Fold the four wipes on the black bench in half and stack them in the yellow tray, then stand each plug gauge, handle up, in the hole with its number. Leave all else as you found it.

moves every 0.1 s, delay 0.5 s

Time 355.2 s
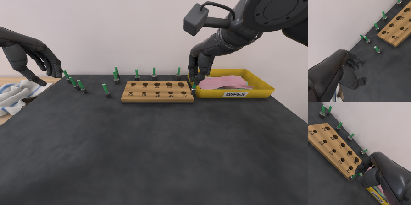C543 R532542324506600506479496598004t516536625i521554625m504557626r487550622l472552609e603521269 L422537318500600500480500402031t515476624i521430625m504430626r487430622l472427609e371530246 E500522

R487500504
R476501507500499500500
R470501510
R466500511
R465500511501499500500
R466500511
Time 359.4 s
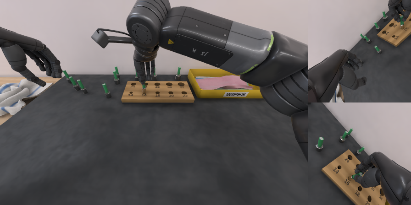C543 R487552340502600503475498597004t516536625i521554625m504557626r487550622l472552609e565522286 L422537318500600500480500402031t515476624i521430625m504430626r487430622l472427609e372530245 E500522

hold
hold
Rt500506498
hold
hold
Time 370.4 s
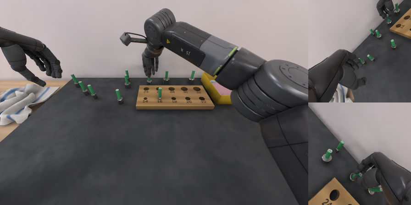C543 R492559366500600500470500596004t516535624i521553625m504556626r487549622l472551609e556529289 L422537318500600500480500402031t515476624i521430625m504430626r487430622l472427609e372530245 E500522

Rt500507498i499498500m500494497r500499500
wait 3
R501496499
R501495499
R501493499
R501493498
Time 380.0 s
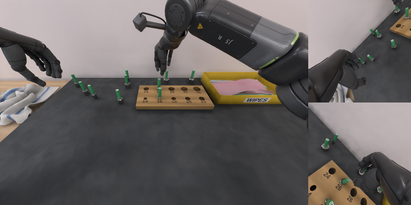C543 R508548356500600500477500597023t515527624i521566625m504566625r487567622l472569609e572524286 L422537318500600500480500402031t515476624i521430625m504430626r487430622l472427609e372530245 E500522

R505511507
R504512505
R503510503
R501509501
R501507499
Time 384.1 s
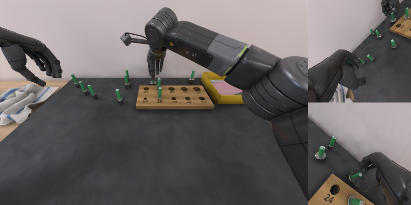C543 R497559363500600500488500599023t515527624i521566625m504566625r487567622l472569609e561528289 L422537318500600500480500402031t515476624i521430625m504430626r487430622l472427609e372530245 E500522

Rt500504500l500495500
R501499499t500504500i500497500m500496500r500494500l501495500
Rt500504500i500497500m500496500r500494500l501495500
Rt500504500i500497500m500496500r500494500l500495500
Rt499504500i500497500m500496500r500494500l500495500
Rt499504500i500496500m500496500r500495500l500495500
Rt500499500m500501500l500495500
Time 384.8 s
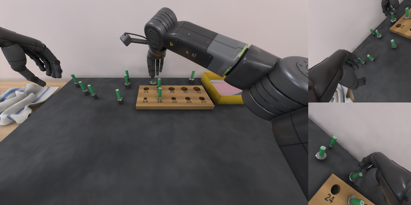C543 R497559362500600500488500599016t515532624i521563625m504561625r487560622l472563609e561528289 L422537318500600500480500402031t515476624i521430625m504430626r487430622l472427609e372530245 E500522

Rt500499500i500496501
Ri500496501
Ri500495500
Rt500504499i499497499m500499500
Rt500509498i499496498m500498500
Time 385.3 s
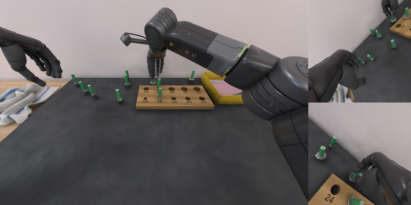C543 R497559363500600500488500599008t515535625i521558625m504558626r487552622l472556609e561528289 L422537318500600500480500402031t515476624i521430625m504430626r487430622l472427609e372530245 E500522

Rm500498499
Rt501506498
Rt501506498i500497499m500497499
Rt501507498i500496499m500496499
hold
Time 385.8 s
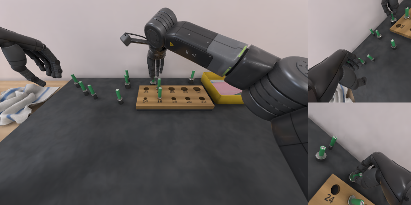C543 R497559362500600500488500599006t515535624i521554626m504559625r487551622l472553609e561528289 L422537318500600500480500402031t515476624i521430625m504430626r487430622l472427609e372530245 E500522

Rt501508498
Rm500495498r500499500l500499500
hold
R501498499
R501496498
R501494498
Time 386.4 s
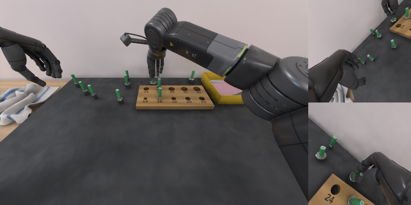C543 R497559362500600500488500599003t515537624i521552625m504559626r487551622l472553609e561528289 L422537318500600500480500402031t515476624i521430625m504430626r487430622l472427609e372530245 E500522

R501492498
R501490499
R501488499
R501485499t499508498i500497499m501494498
R501483499t499509497i500496498m501493497
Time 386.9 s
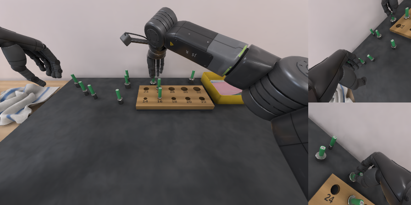C543 R497559362500600500488500599002t516538624i521552625m504559626r487550622l472552609e561527289 L422537318500600500480500402031t515476624i521430625m504430626r487430622l472427609e372530245 E500522

R501483498t500511496i499495498
R501484499
R501486499i499497499m500492496r500499500l500499500
R501488499
R501491498
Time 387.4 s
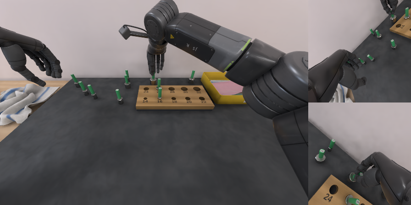C543 R497554362500600500488500599002t516538624i521551625m504559626r487550622l472552609e560525288 L422537318500600500480500402031t515476624i521430625m504430626r487430622l472427609e372530245 E500522

hold
hold
hold
R507499497
R515499495
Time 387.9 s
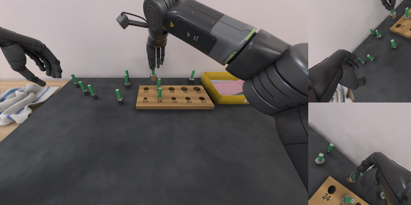C543 R497548362500600500488500599001t516539624i521551625m504559626r487549622l472551609e557522287 L422537318500600500480500402031t515476624i521430625m504430626r487430622l472427609e372530245 E500522

R525499492501499500500t499511496
R531498490
R533498488
R534499488
R533499488500500499500
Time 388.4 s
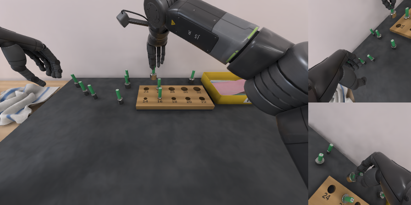C543 R499547362500600500488500599001t516539624i521551625m503559625r487549622l472551609e560522287 L422537318500600500480500402031t515476624i521430625m504430626r487430622l472427609e372530245 E500522

R534499489501499499500
R534498489
R535499489
R535499488
R534499489500499500500t498510496i500497499m501491496
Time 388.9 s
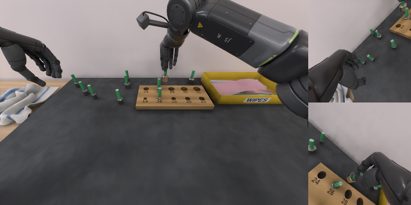C543 R512548357500600501487499599001t515539624i521551625m503559626r487549622l472551609e573523285 L422537318500600500480500402031t515476624i521430625m504430626r487430622l472427609e372530245 E500522

R533498489501499500500
R534499489
R534499488
R533500489500500499500
R523502492i500499500
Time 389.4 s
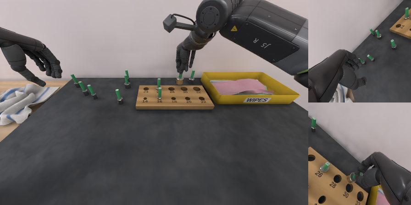C543 R528548352501600502486498599001t515539624i521551625m503559626r487549622l472551609e589525280 L422537318500600500480500402031t515476624i521430625m504430626r487430622l472427609e372530245 E500522

R513504495
R506506497
R505506498
R503503498
hold
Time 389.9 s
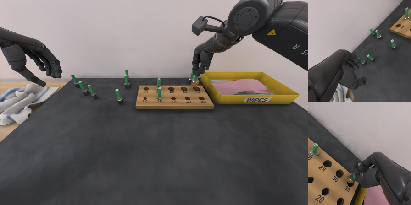C543 R544548348501600504485496599001t515538624i521550625m504559626r487549622l472551609e602528273 L422537318500600500480500402031t515476624i521430625m504430626r487430622l472427609e372530245 E500522

hold
hold
hold
hold
hold
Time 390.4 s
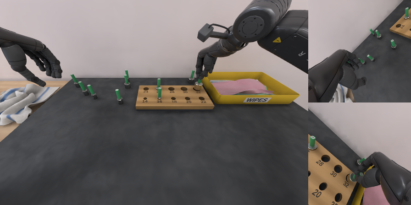C543 R547551347502600504485497599001t515539624i521550625m504559626r487549622l472551609e606530271 L422537318500600500480500402031t515476624i521430625m504430626r487430622l472427609e372530245 E500522

R500498499
hold
hold
hold
R500499499501499500500
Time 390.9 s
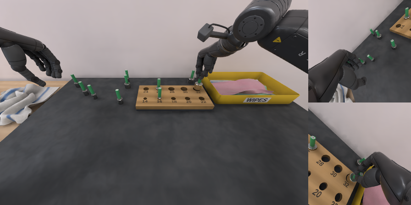C543 R547551347502600503485497599001t515539624i521550625m504559626r487549622l472551609e606530271 L422537318500600500480500402031t515476624i521430625m504430626r487430622l472427609e372530245 E500522

R500500499503499500500
hold
R500500498503500501500
hold
hold
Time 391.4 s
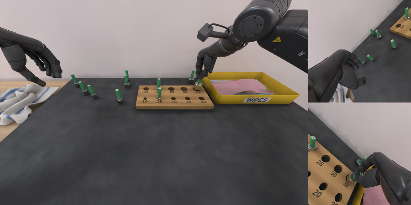C543 R547551347502600503485497599001t515539624i521550625m504559626r487549622l472551609e606530271 L422537318500600500480500402031t515476624i521430625m504430626r487430622l472427609e372530245 E500522

hold
hold
R501499499
R501500499
hold
